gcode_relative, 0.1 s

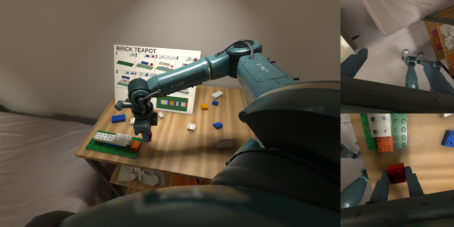R 406 -191 80, 0 0 -100, 75 -66 0, 31. L 452 363 297, 0 0 -100, 0 -100 0, 110. Base. Head -39 46. Camera 92 -51 547, 54 -44 -72, -63 -78 0

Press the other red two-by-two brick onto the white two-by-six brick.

T1 G91 G1 X13.1 Y13.9 Z7.6 A0.0 B0.0 C-1.1 S0.3
